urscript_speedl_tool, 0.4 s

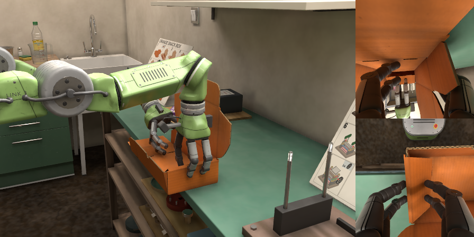R 31 413 816, -1 100 0, -41 -1 91, 35, tips 18 -23 147, 18 28 147, -18 29 148, -18 -23 147. L -16 435 1022, 48 56 -68, 85 -11 51, 61, tips 18 39 147, 18 -38 147, -18 -39 146, -18 39 147. Base. Camera 470, 0 32 95, 100 1 0

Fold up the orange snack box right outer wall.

speedl(in_tool([0.000, 0.000, 0.003, 0.00, 0.00, 0.00]), a=5) # right
rq_move(192) # right
set_thumb([0.000, 0.000, 0.000]) # right
set_index([0.000, -0.009, -0.001]) # right
set_middle([0.000, -0.009, -0.004]) # right
set_ring([0.000, 0.000, 0.000]) # right
speedl(in_tool([0.000, 0.000, 0.000, 0.00, 0.00, 0.00]), a=5) # left
rq_move(127) # left
set_thumb([0.000, 0.000, 0.000]) # left
set_index([0.000, 0.000, 0.000]) # left
set_middle([0.000, 0.000, 0.000]) # left
set_ring([0.000, 0.000, 0.000]) # left
set_base([0.000, 0.000, 0.000])
